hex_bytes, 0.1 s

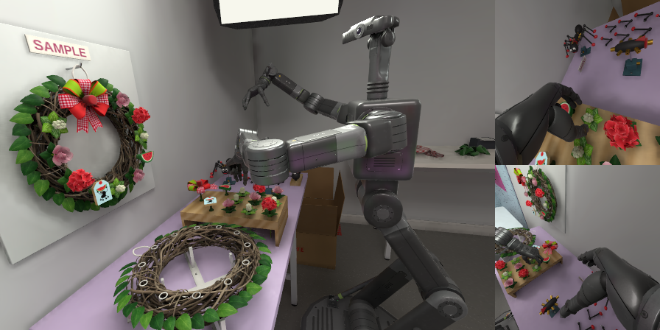R 46 28 1247, 7 88 -48, -99 0 -14, 96, tips 15 -12 123, 21 106 124, 4 106 125, -13 107 122, -28 104 102. L -49 330 935, 0 100 0, 46 0 -89, 42, tips 15 -18 125, 24 -75 126, 6 -76 125, -10 -40 66, -21 -39 59. Base. Camera 404, -2 27 96, 100 7 0

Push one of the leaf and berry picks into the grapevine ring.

8008008008008008000008008008008008008008008008008008008008008008008077F9819800800800905800800800800800800800800800800800800800800800800800800
